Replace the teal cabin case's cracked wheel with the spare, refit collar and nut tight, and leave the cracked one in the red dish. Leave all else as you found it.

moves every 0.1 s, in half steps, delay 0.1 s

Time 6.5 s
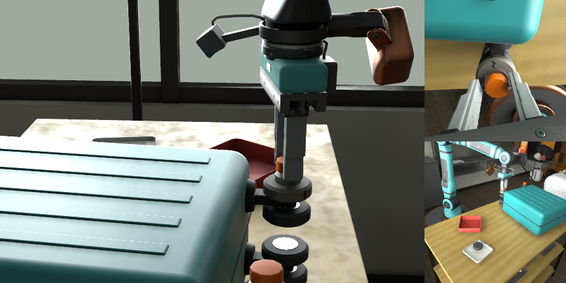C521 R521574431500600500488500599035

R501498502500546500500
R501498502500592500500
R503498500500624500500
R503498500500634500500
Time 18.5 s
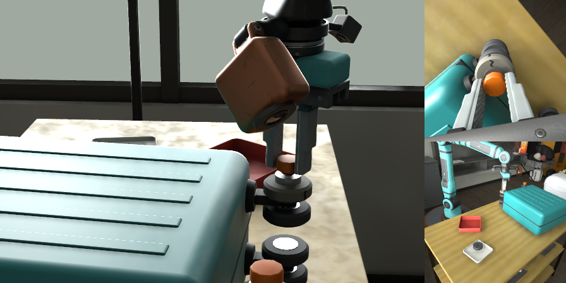C521 R521573431500600500594500467025

R503500503500374500500
R503500503500374500500
R503500503500374500500
R503500503500374500500
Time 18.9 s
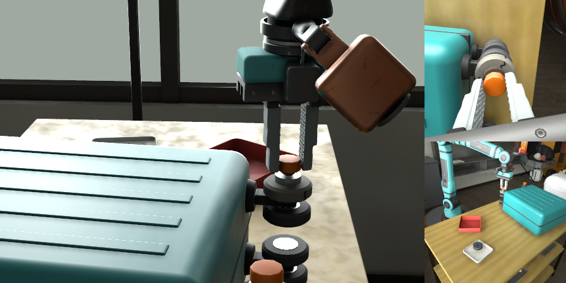C521 R521573431500600500594500534025

R503500503500374500500
R503500503500374500500
R503500503500374500500
R503500503500374500500
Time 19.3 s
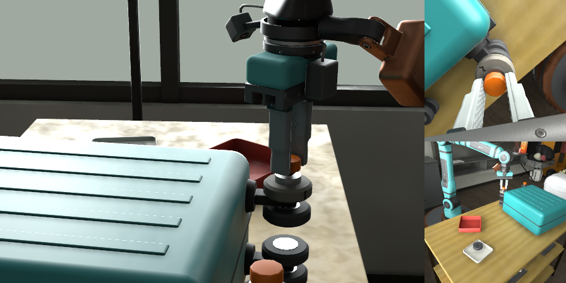C521 R521573431500600500534500594025

R503500503500380500500
R501500502500416500500
R501500502500458500510
hold
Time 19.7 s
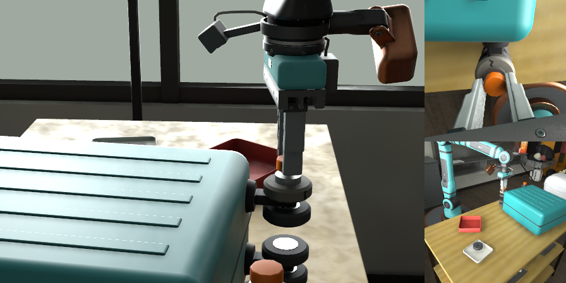C521 R521573431500600500488500599035

hold
hold
R503498500500508500500
R501498502500544500500
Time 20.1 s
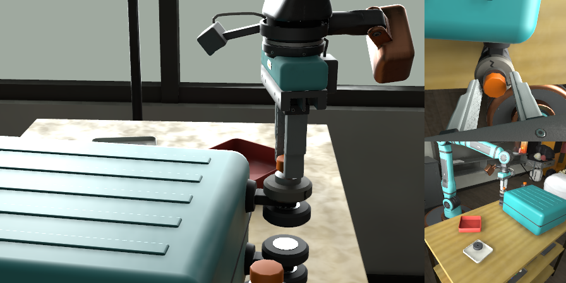C521 R521573431500600500489500599035

R501498502500584500500
R501498502500614500500
R503498500500624500500
R503498500500628500500
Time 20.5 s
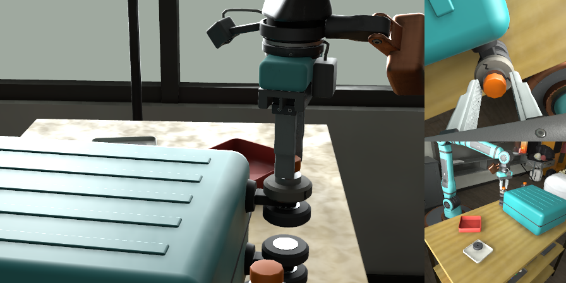C521 R521574431500600500555500584035

R501496502500628500500
R501496502500626500500
R501498502500626500500
R501498502498626501500
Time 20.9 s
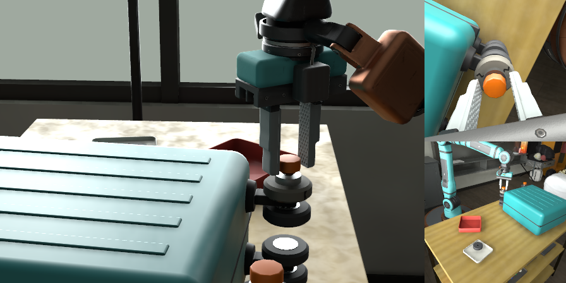C521 R521573431501600500598499521035

R501498502498626501500
R501496502500626503500
R503498500500626500500
R503498500500626500500
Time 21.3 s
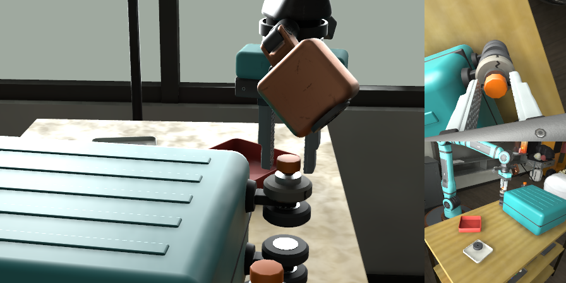C521 R521573431500600500584500446035

R503498500500626500500
R501498502501626502500
R501498502501626502500
R501498502501628502500
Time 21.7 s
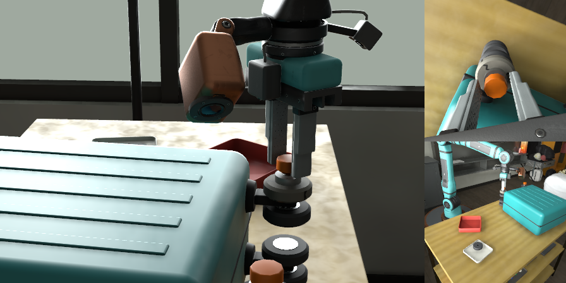C521 R521574431500600500522500403035

R503498500500628500500
R503496500500626500500
R501496502500626500500
R501496502501626502500
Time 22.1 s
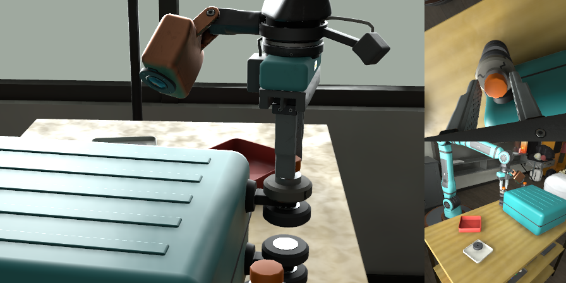C521 R521573431501600500456500410035

R500498500501626502500
R502498499501626502500
R502498499500626500500
R501498502500626500500
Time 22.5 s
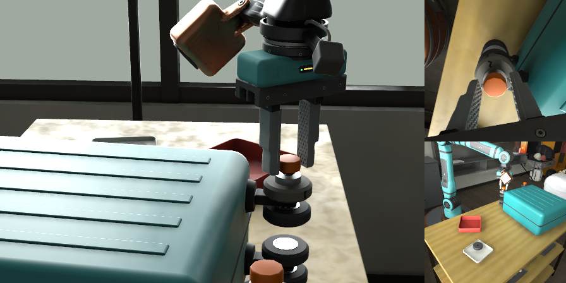C521 R521573431500600500403500477035

R501498502500620500500
R501498502500584500500
hold
hold
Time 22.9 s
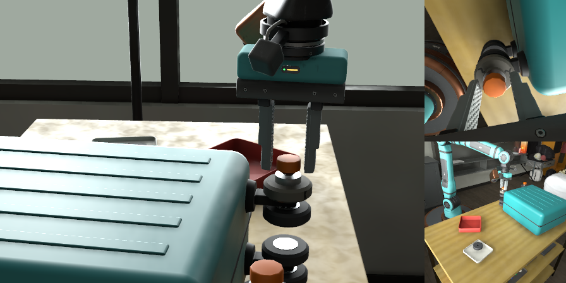C521 R521573431499600500403499523035

R501498502502500499464
hold
R501498502500500500500
hold
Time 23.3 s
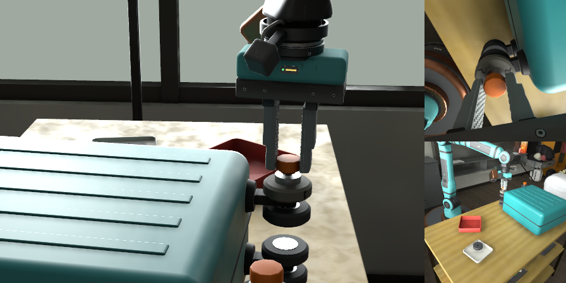C521 R521573431500600500403500523026

hold
hold
R501498502500454500500
R501498502500408500500
R501498502500374500500
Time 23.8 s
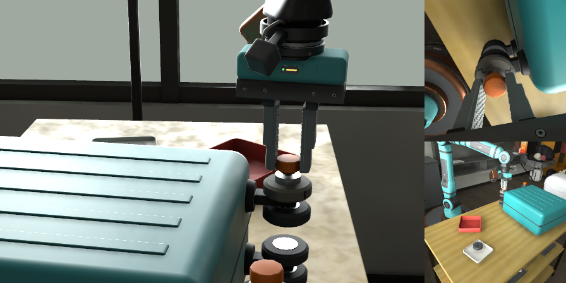C521 R521573431500600500400500510026

R501498502500368500500
R501498502500366500500
R501498502500366500500
R501498502500366500500
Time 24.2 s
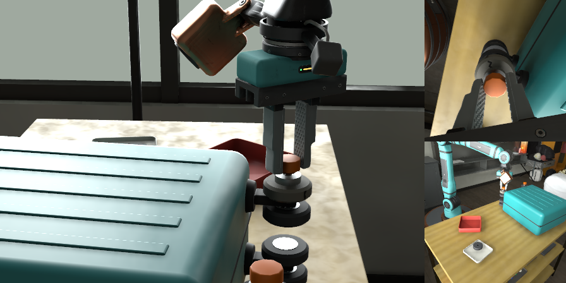C521 R521573431500600500425500434026

R501498502500366500500
R501498502500366500500
R501498502500366500500
R501498502500368500500
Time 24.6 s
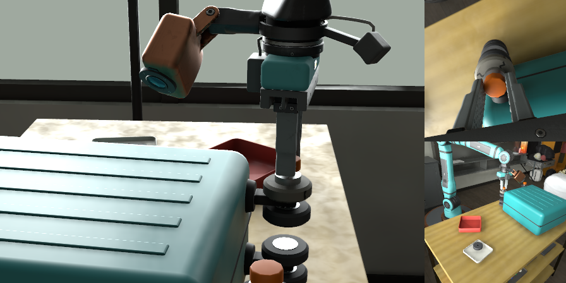C521 R521573431500600500497500400026

R501498502500368500500
R501498502500366500500
R501498502500366500500
R501498502500366500500
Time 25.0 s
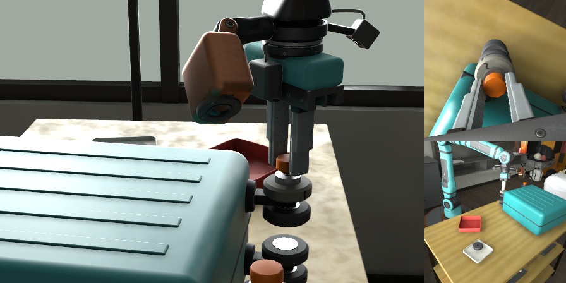C521 R521573431500600500578500437026

R501498502500366500500
R501498502500366500500
R501498502500364500500
R501496502500364500500
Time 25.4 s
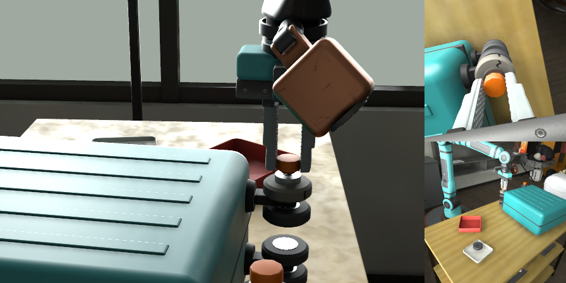C521 R521573431500600500599500515026

R501496502500364500500
R501496502500364500500
R501494502500364500500
R501494502500364500500
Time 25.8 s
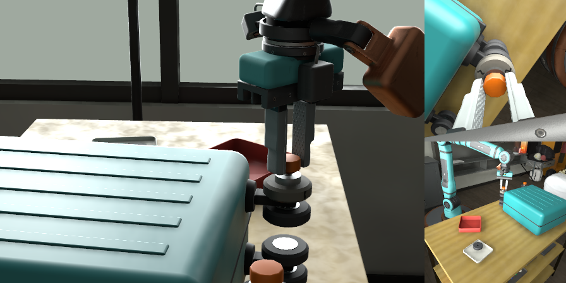C521 R521573431500600500564500577026

R501494502498372501500
R501492502498410501500
hold
R501496502
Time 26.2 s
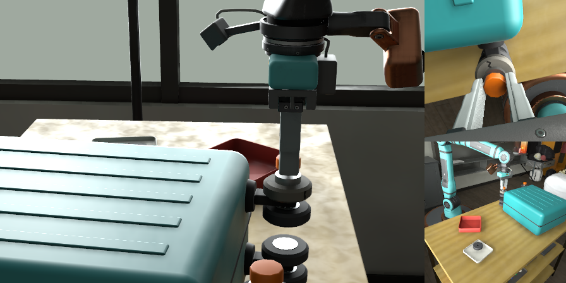C521 R521573431500600500499500600026

hold
hold
R501488502
R498476501
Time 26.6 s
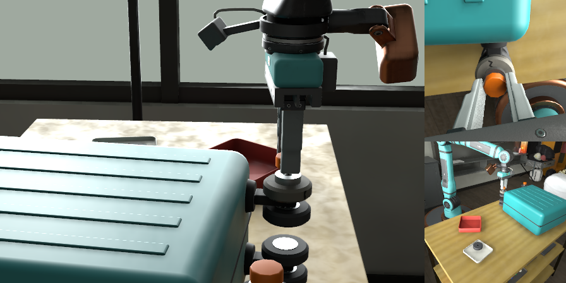C521 R521572431500600500498500600026

R486460502500508500500
R466450503500514500500
R433458507500522500500
R404474510500522500500
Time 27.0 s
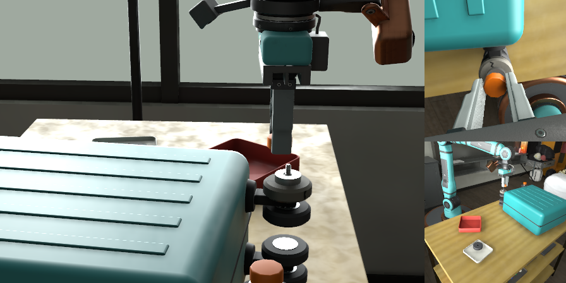C521 R513564432500600500507500600026

R382490512500524500500
R377498515500524500500
R378502513501524502500
R385506513501524502500
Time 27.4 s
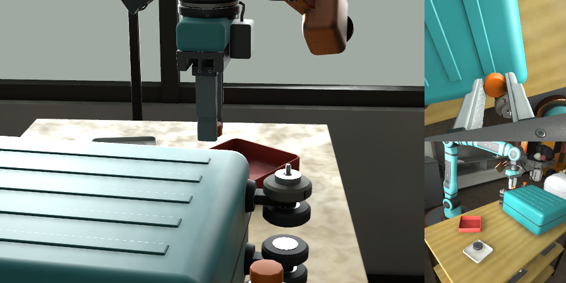C521 R491564434501600500522500598026

R408516509501522502500
R435526507498522501500
R467528504
R487522503500508503500
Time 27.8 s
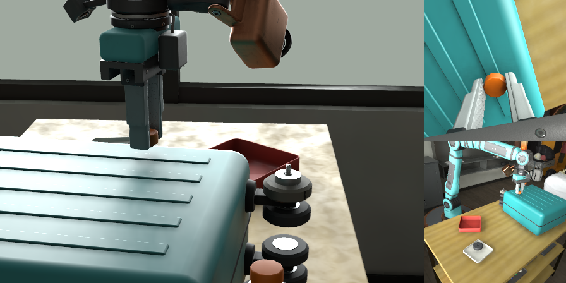C521 R480569435501600500532500595026

R498512501
hold
hold
R503502500499500498515
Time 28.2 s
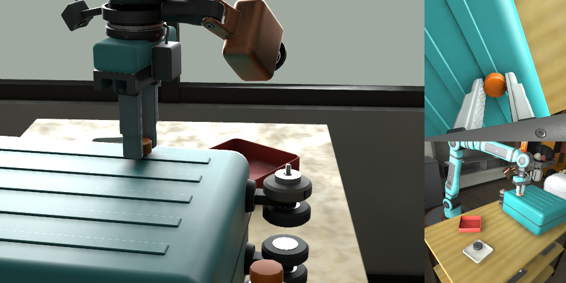C521 R480570435500600500533500594026

hold
hold
hold
hold
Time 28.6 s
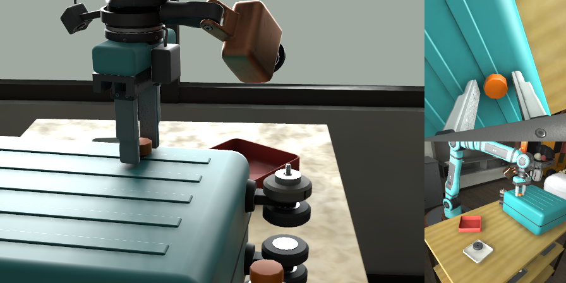C521 R480570435500600500533500594041

hold
R503484503
R507470502
R524464501
R547468497
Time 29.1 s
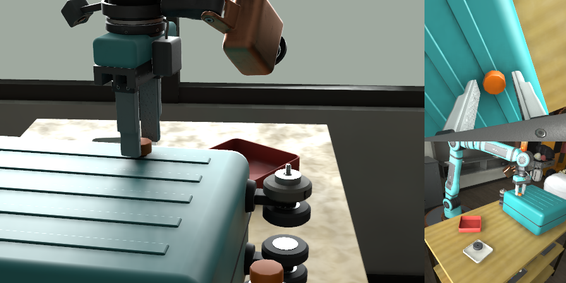C521 R482566435500600500533500594041

R580480493
R606492490
R623502488
R627504490
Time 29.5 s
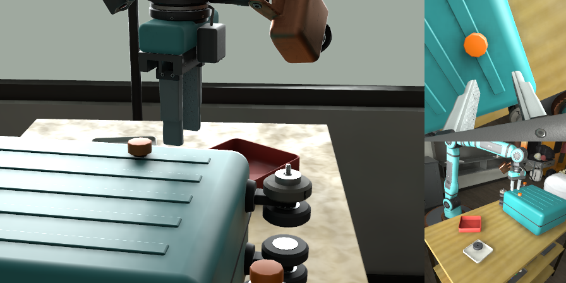C521 R500565433500600500533500594041

R620506491
R610506491
R584504492
R559502495
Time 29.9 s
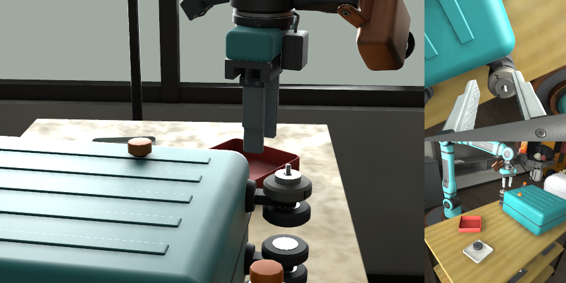C521 R518567432500600500533500594041

R531500497
hold
R506496501
hold
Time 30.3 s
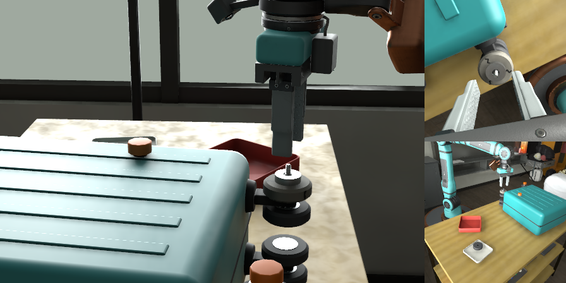C521 R521567431500600500533500594041

hold
hold
R501498502
R501504502
R501516502
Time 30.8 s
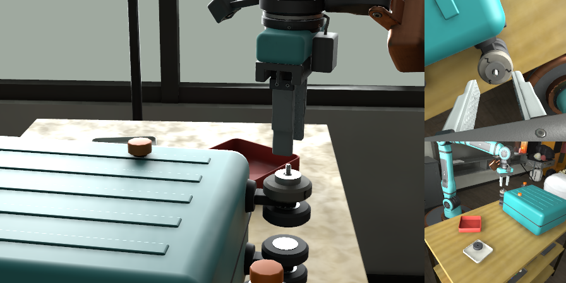C521 R521567431500600500533500594041

R503530500
R504540502
R504538502
R501528502
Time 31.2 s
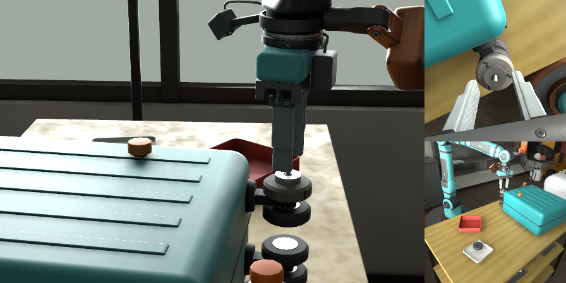C521 R521574431500600500533500594041

R501518502
R503512500
R503506500
hold
